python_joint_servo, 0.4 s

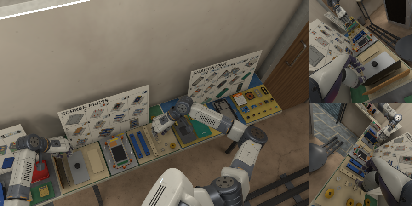R joints 48 55 -58 101 97 -67 -56, 477 -200 119, 0 0 -100, 0 100 0, 9, tips 15 29 124, 16 64 126, 6 43 74, -10 40 66, -21 40 59. L joints 47 46 -48 79 95 -79 -71, 549 249 101, 0 0 -100, 0 100 0, 16, tips 15 -31 124, 23 -62 125, 6 -62 125, -10 -40 66, -21 -39 60. Torso joints 813. Base. Camera -12 158 1404, 44 -27 -86, -40 -91 8
right.servo_j([0.835, 0.959, -1.013, 1.764, 1.692, -1.176, -0.985])
right.gripper.move(0.009)
right.move_thumb(0.015, 0.029, 0.124)
right.move_index(0.016, 0.064, 0.126)
right.move_middle(0.006, 0.043, 0.074)
right.move_ring(-0.010, 0.040, 0.066)
right.move_little(-0.021, 0.040, 0.059)
left.servo_j([0.818, 0.796, -0.834, 1.384, 1.656, -1.372, -1.239])
left.gripper.move(0.016)
left.move_thumb(0.015, -0.031, 0.124)
left.move_index(0.023, -0.062, 0.125)
left.move_middle(0.006, -0.062, 0.125)
left.move_ring(-0.010, -0.040, 0.066)
left.move_little(-0.021, -0.039, 0.060)
torso.move(0.813)
base.move(0.000, 0.000, 0.000)

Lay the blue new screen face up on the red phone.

right.gripper.move(0.010)
right.move_index(0.015, 0.065, 0.126)
right.move_ring(-0.010, 0.040, 0.065)
left.servo_j([0.826, 0.808, -0.822, 1.342, 1.671, -1.398, -1.285])
left.move_middle(0.006, -0.063, 0.125)
